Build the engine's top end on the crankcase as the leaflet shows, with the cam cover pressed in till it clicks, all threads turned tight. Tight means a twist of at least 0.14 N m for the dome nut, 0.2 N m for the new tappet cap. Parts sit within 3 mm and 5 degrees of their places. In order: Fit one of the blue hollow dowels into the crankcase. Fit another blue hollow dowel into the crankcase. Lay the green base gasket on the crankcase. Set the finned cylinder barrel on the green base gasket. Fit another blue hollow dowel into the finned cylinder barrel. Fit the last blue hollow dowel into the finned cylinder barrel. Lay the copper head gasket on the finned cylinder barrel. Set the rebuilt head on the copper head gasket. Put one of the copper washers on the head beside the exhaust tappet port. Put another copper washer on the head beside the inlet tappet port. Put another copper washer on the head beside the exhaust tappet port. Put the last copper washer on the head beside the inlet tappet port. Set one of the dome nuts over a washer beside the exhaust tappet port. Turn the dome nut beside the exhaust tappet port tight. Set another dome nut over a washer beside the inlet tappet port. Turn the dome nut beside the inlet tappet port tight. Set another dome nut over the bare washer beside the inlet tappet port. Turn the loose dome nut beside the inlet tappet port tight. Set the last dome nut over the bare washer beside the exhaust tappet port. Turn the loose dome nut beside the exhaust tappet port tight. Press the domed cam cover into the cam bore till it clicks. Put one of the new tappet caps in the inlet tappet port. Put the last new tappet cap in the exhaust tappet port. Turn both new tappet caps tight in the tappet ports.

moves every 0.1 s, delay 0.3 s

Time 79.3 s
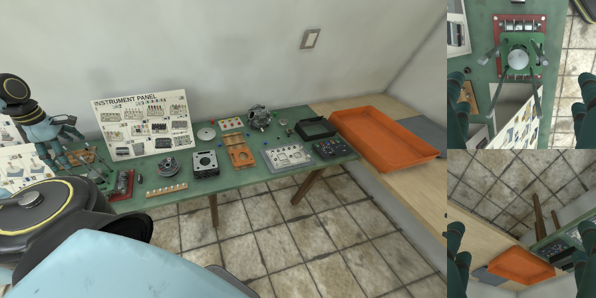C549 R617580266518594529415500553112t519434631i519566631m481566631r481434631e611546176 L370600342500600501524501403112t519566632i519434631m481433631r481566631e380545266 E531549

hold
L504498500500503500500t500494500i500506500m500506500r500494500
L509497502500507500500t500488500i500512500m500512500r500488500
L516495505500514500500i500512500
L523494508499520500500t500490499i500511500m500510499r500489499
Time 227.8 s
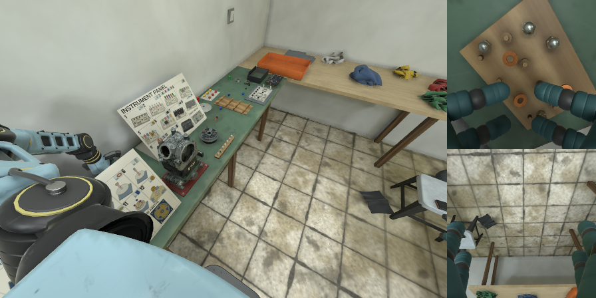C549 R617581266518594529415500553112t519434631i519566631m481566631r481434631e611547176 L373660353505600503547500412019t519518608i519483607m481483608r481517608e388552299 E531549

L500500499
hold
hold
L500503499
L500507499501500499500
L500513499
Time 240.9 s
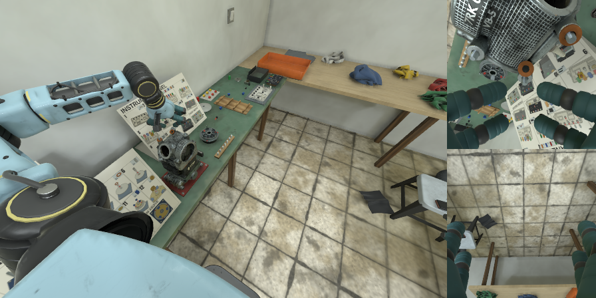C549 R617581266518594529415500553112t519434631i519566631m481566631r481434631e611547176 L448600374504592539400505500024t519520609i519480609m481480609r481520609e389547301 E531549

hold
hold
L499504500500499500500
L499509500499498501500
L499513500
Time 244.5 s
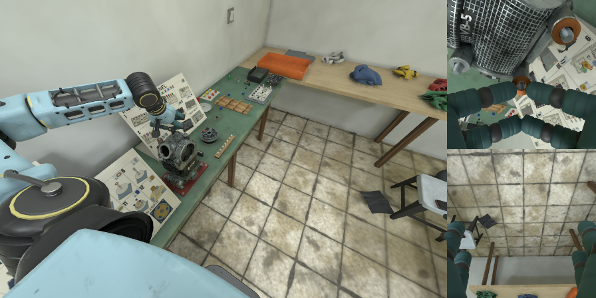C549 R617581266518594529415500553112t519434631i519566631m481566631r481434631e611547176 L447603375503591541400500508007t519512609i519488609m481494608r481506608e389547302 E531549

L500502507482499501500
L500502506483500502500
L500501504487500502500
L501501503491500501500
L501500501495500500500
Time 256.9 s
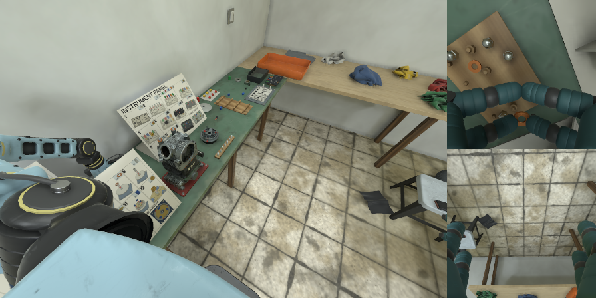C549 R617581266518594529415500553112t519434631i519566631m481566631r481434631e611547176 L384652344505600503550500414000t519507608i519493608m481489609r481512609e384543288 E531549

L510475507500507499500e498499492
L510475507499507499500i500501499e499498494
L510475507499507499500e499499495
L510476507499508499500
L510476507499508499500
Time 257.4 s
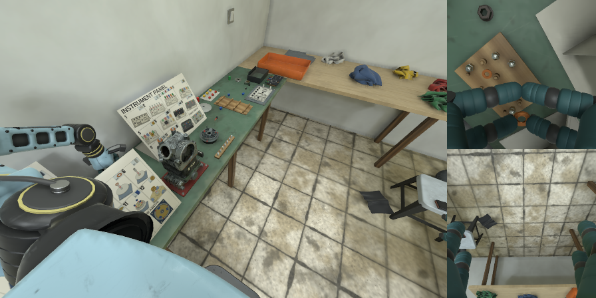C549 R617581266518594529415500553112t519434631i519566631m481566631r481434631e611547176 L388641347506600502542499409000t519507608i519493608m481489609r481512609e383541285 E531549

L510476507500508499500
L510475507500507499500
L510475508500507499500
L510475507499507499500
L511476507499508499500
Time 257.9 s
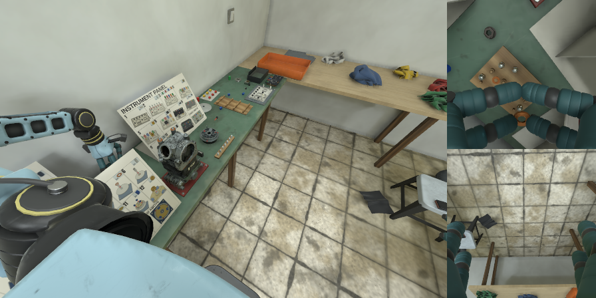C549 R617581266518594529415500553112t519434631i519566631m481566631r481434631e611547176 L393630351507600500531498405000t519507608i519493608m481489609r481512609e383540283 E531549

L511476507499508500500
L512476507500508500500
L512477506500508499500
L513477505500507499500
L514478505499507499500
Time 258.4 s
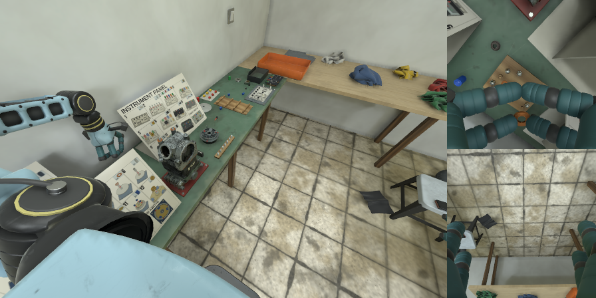C549 R617581266518594529415500553112t519434631i519566631m481566631r481434631e611547176 L398620354507600498519497402000t519507608i519493608m481489609r481512609e383539284 E531549

L515478505500507500500
L517480504500508500500
L519481503500508499500
L520482502500507499500
L521484500500507500500
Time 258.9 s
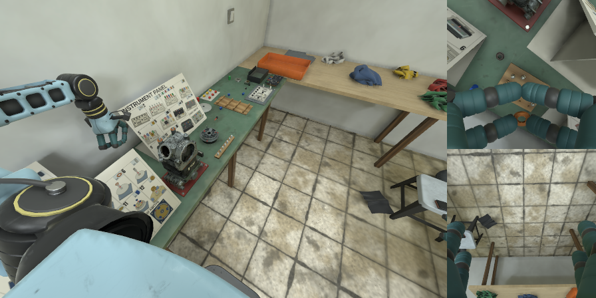C549 R617581266518594529415500553112t519434631i519566631m481566631r481434631e611547176 L404610357508600497508496400000t519507608i519493608m481489609r481512609e384539285 E531549

L523486499500506500500
L524488498500507500500
L525490498501507500500
L525492497501507500500
L526493496501506500500
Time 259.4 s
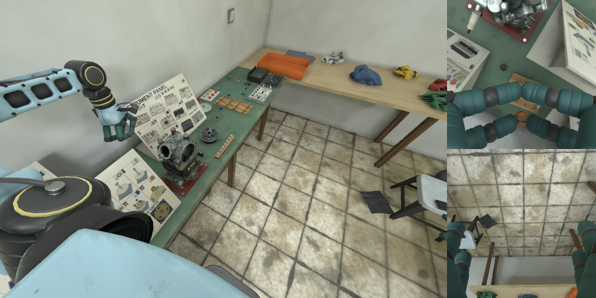C549 R617581266518594529415500553112t519434631i519566631m481566631r481434631e611547176 L413602358508600496497496400000t519507608i519493608m481489609r481512609e384540288 E531549

L526495495500506500500
L526496494500506500500
L527498494500507500500
L527498494501507499500
L526499493501507499500
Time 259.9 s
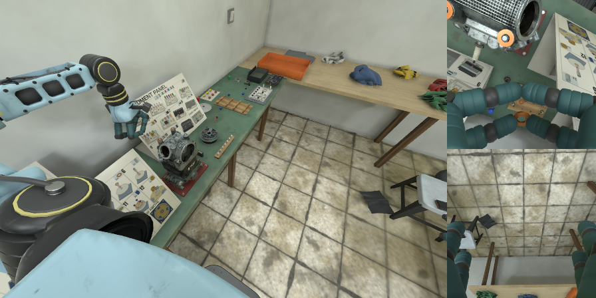C549 R617581266518594529415500553112t519434631i519566631m481566631r481434631e611547176 L425599357506600496487497401000t519507608i519493608m481489609r481512609e385541291 E531549

L526501492501507500500
L526502492501507500500
L526503493501507500500
L526504493501507499500
L526505493501507500500
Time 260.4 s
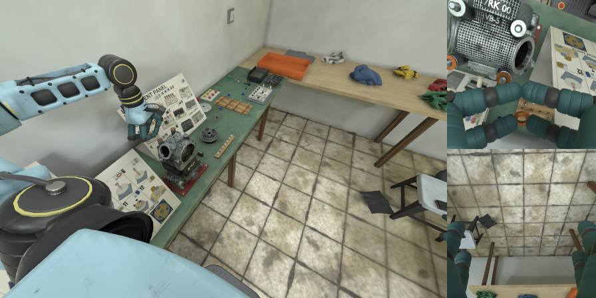C549 R617581266518594529415500553112t519434631i519566631m481566631r481434631e611547176 L437599354506600497476498403000t519507608i519493608m481489609r481512609e386542295 E531549

L525506492500507500500
L524506493500507500500
L521506493501507499500
L518506494501506499500
L515505495501505499500
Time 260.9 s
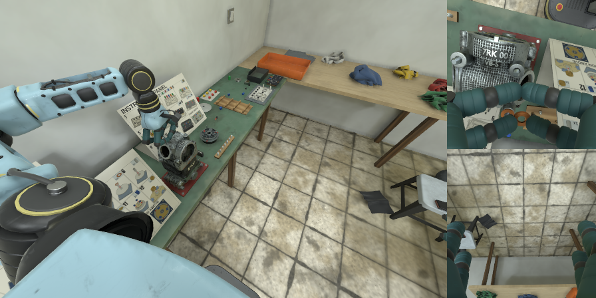C549 R617581266518594529415500553112t519434631i519566631m481566631r481434631e611547176 L448602351505600497465499406000t519507608i519493608m481489609r481512609e389545300 E531549

L512504496
L509503497500502500500
L506502498500502500500
L503501498
hold
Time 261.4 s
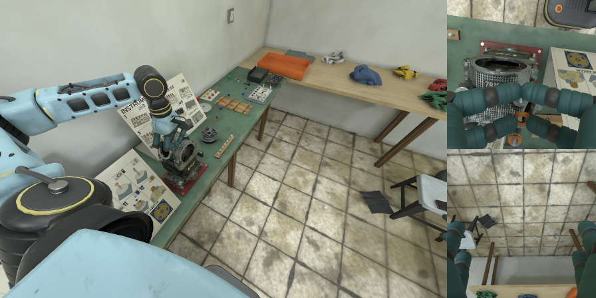C549 R617581266518594529415500553112t519434631i519566631m481566631r481434631e611548176 L456604349506600498458500409000t519507608i519493608m481489609r481512609e391548305 E531549

hold
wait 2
L499501500
L499503500
L499506500
L499508500
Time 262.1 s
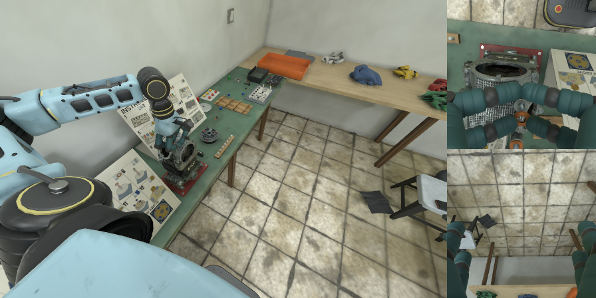C549 R617581266518594529415500553112t519434631i519566631m481566631r481434631e611548176 L457605349506600498457500410000t519507608i519493608m481489609r481512609e391548306 E531549

L499509499
L500508499
L500506499
L500505499
hold
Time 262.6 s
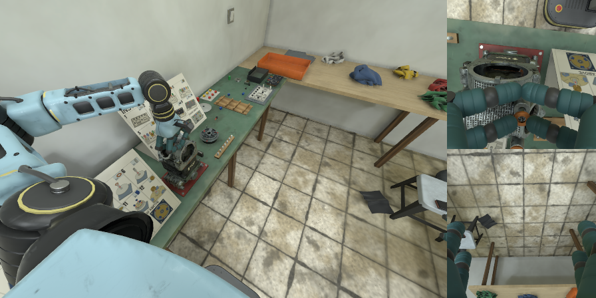C549 R617581266518594529415500553112t519434631i519566631m481566631r481434631e611548175 L457607349506600498457500410000t519507608i519493608m481489609r481512609e392549306 E531549

hold
hold
hold
Lt500502501i500498500m500500499r500499499
Lt500507501i500493501m500496500r500503500
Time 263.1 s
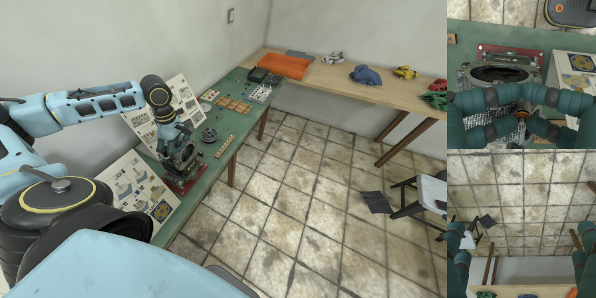C549 R617581266518594529415500553112t519434631i519566631m481566631r481434631e611548175 L457609349506600498457500410000t519507608i519493608m481489609r481512609e392549306 E531549

Lt500511501i500489501m500493500r500506500
Lt500510501i500490501
hold
hold
Lt500501500
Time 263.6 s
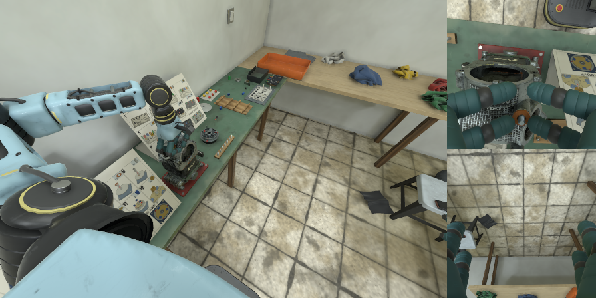C549 R617581266518594529415500553112t519434631i519566631m481566631r481434631e611548175 L457610349506600498457500410012t519514609i519486609m481485609r481515609e392549306 E531549

hold
L500497499
L500493499
L500485499
L500478499
L500476499
L500479499
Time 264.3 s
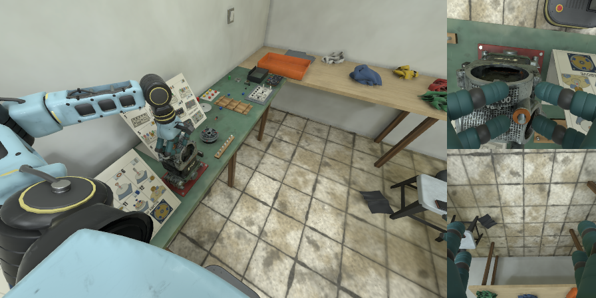C549 R617581266518594529415500553112t519434631i519566631m481566631r481434631e611548175 L457609349506600498457500410021t519519609i519481609m481482609r481518609e392549306 E531549

L499486499
hold
hold
hold
L495498502500497500500
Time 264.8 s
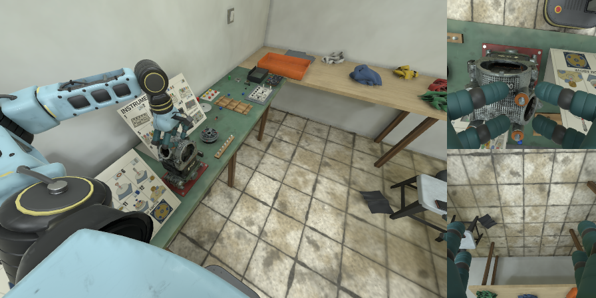C549 R617581266518594529415500553112t519434631i519566631m481566631r481434631e611548176 L457600349506600498457500410021t519519609i519481609m481482609r481518609e392548306 E531549

L488497505499494501500
L476496510499488501500
L466497514498482501500e493497489
L453499519498476502500
L443503523497471503500
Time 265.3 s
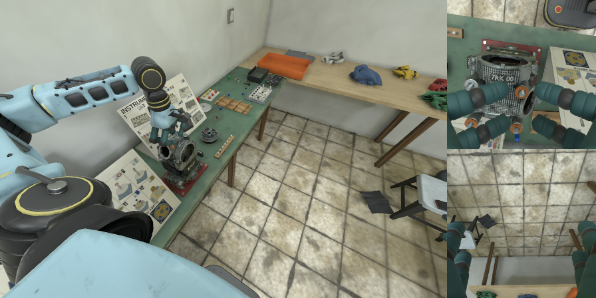C549 R617581266518594529415500553112t519434631i519566631m481566631r481434631e611548175 L454599350505600497461499408021t519519609i519481609m481482609r481518609e391548305 E531549

L436509525497467504500
L435517524497466504500
L436527520497466505500
L438535515498467505500
L442543508499468506500
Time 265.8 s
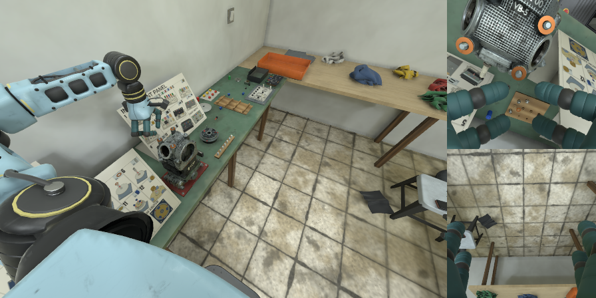C549 R617581266518594529415500553112t519434631i519566631m481566631r481434631e611547176 L432600360504600494501494400021t519519609i519481609m481482609r481518609e388545300 E531549

L445549501499470506500
L448554494500471505500
L451557489500473505500
L454559485501474505500
L456560483501475505500
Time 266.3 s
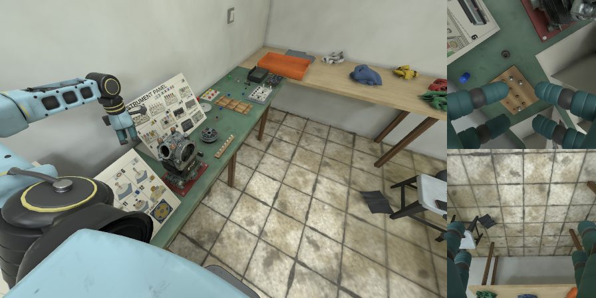C549 R617581266518594529415500553112t519434631i519566631m481566631r481434631e611547175 L404620365500600491553492416021t519519609i519481609m481482609r481518609e388544298 E531549

L459561482501477505500
L463559483501478505500
L469552485501482504500
L475544488501485503500
L482532491501489503500
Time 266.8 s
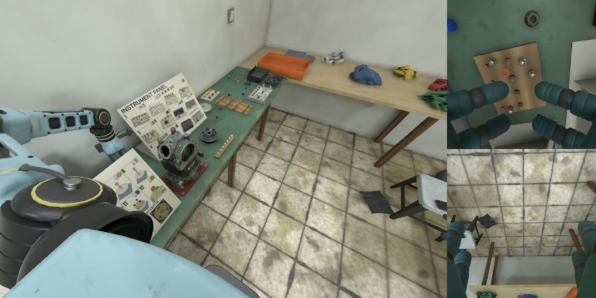C549 R617581266518594529415500553112t519434631i519566631m481566631r481434631e611547176 L386645359498599490579496439021t519519609i519481609m481482609r481518609e389547300 E531549

L489522494501492502500
L494512496
hold
hold
hold
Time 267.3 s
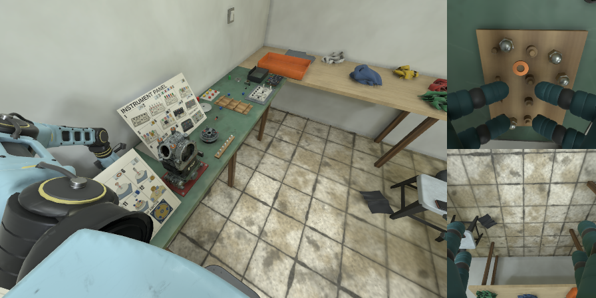C549 R617581266518594529415500553112t519434631i519566631m481566631r481434631e611547175 L376661355496599490590499456021t519519609i519481609m481482609r481518609e392555306 E531549

hold
hold
L501499499
hold
L501499499
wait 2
L501503499
L501508499
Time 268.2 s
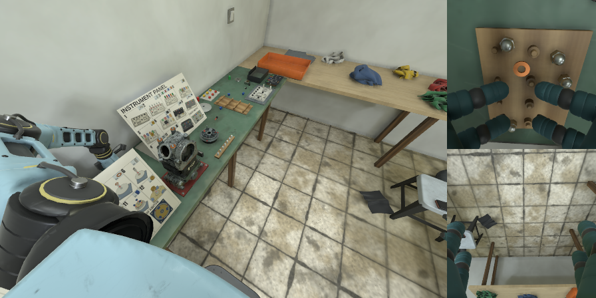C549 R617581266518594529415500553112t519434631i519566631m481566631r481434631e611547176 L376662355496599490590500456021t519519609i519481609m481482609r481518609e392555306 E531549

L501513499
L500516499
L500516500501500501500
L500514500
L501510499
L500506499
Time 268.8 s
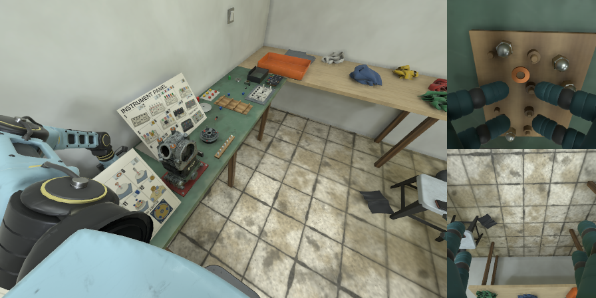C549 R617581266518594529415500553112t519434631i519566631m481566631r481434631e611547176 L377666356496599490590499456021t519519609i519481609m481482609r481518609e393558308 E531549

hold
L500503499
hold
hold
Lt500496501i500504501m500505500r500495500
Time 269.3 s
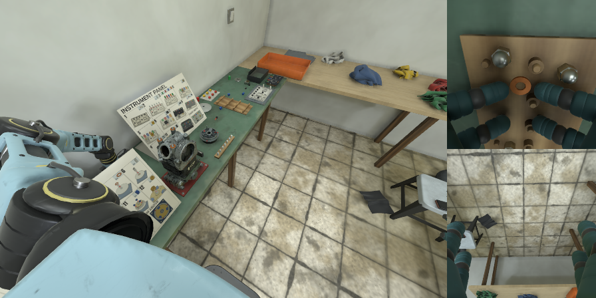C549 R617581266518594529415500553112t519434631i519566631m481566631r481434631e611547176 L376670356495600491590501456020t519518609i519482609m481482609r481518609e394561309 E531549

hold
hold
Lt500496500i500504500m500505500r500495500
Lt500496501i500504501m500505500r500495500
Lt500496501i500504501m500505500
Lt500496501i500504501m500505500r500495500
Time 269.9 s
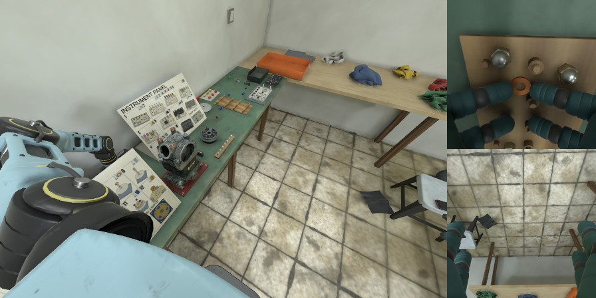C549 R617581266518594529415500553112t519434631i519566631m481566631r481434631e611547176 L376670356495600492590501456012t519514608i519485608m481486609r481514609e394561309 E531549

Lt500501500i500499500m500505500r500495500
Lm500505500r500495500
Lt500499499i500502499m500501499r500500499
Lt500497499i500504498m500502497r500498497
Li500504499m500502497
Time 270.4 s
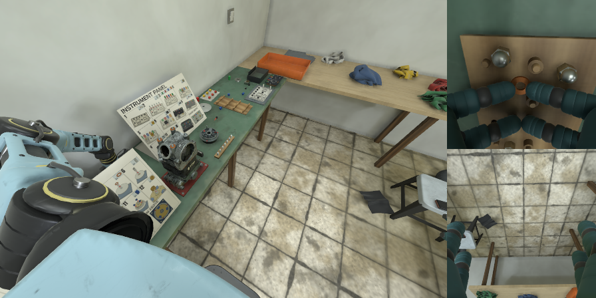C549 R617581266518594529415500553112t519434631i519566631m481566631r481434631e611547176 L376670356495600492590501456008t519511609i519487609m481493609r481507609e394561309 E531549

L500501499
L500498499
L500493499
L500488499
L500484499
L500487498
hold
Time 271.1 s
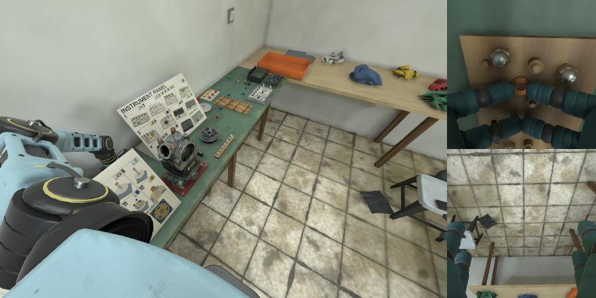C549 R617581266518594529415500553112t519434631i519566631m481566631r481434631e611547175 L377669356495599491590501456008t519511609i519487609m481494608r481507608e394559308 E531549

hold
hold
hold
L500499499
L500498499
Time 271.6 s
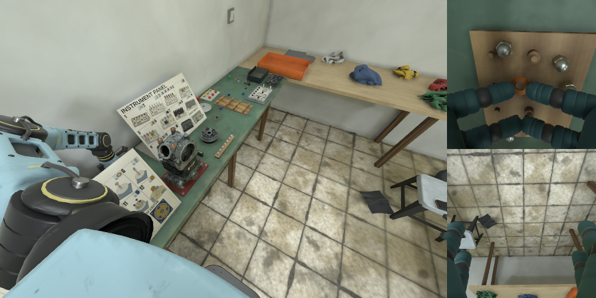C549 R617581266518594529415500553112t519434631i519566631m481566631r481434631e611547176 L377665356495599491590501456008t519511609i519487609m481494608r481507608e393557307 E531549

L500496499
L501492499
L501488500500501500500
L502484500
L503481501500502499500i500505497
